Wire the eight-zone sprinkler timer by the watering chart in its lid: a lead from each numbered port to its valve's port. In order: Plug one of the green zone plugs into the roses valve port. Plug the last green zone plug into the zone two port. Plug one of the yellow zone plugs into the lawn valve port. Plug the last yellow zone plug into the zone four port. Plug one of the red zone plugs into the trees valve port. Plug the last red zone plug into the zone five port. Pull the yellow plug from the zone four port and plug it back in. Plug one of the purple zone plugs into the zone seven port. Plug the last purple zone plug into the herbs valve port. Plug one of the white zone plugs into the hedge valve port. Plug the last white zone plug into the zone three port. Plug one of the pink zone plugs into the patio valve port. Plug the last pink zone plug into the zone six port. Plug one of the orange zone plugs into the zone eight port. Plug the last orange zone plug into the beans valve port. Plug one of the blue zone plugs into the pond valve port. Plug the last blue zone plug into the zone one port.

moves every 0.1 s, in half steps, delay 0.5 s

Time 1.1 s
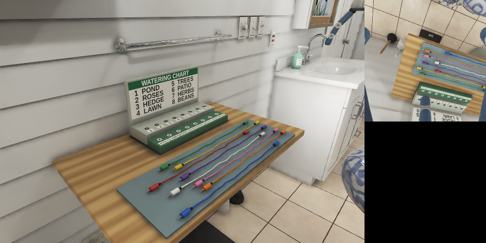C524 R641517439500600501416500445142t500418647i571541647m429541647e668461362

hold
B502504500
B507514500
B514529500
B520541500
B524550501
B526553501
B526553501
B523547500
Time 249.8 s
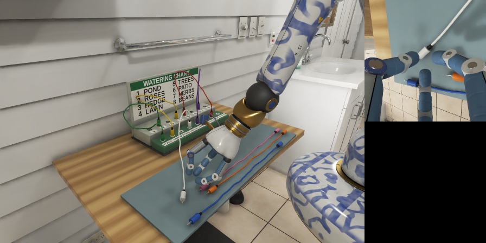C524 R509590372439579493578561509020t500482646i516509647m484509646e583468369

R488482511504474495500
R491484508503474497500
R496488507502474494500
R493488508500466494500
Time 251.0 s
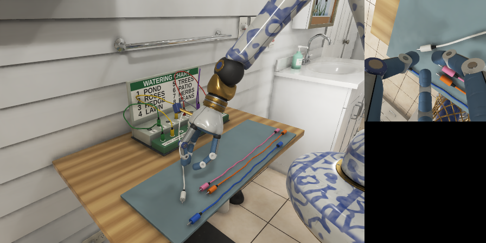C524 R505583375461587468566550556020t500482646i516509647m484509646e584470380

R487528513484450509500
R490520509487464506500
R496508505492484504500
hold
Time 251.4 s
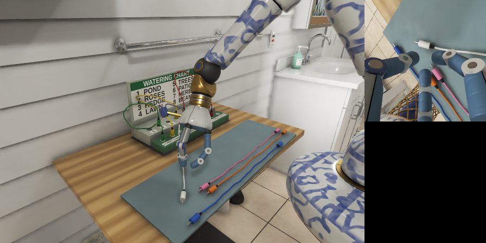C524 R503586378478585452539552575020t500482646i516509647m484509646e574478389

hold
R498514476
R497530453503500499500
R497536440
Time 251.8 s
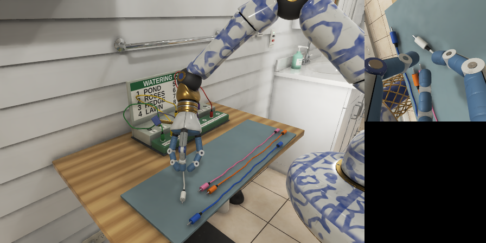C524 R501591380493579440510561579020t500482646i516509647m484509646e566489398

R497536446
R498534463
R498530480
R500520494
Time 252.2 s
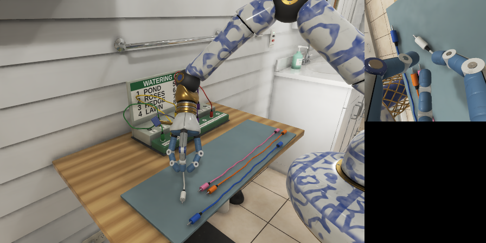C524 R501592379493578438509562578020t500482646i516509647m484509646e565490399

R501510498
R502504501
Ri500501500
hold
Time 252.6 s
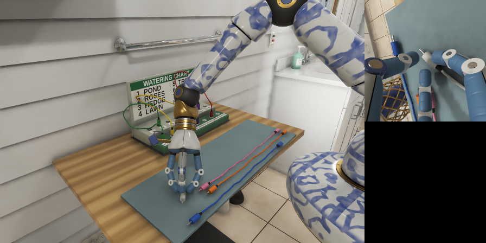C524 R500600368494579439509561579020t500482646i516509647m484509646e561492396

Ri500502500
Rt500502500i497501500m502500500
Rt500504500i496499500m504499500
Rt500504500
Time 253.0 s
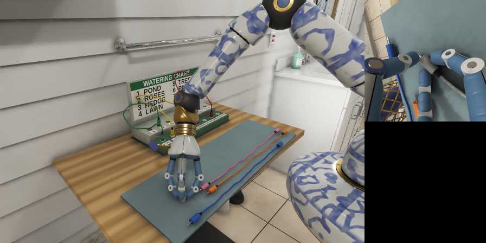C524 R500602367493579439509561579019t500482646i516508646m484508646e560494396

Rt500504500i496499500
Rt500504500i500502500m499501500
Rt500504500i500502500
Rt500501499i497500499m503500499
Rt500503498i493497497m507497497
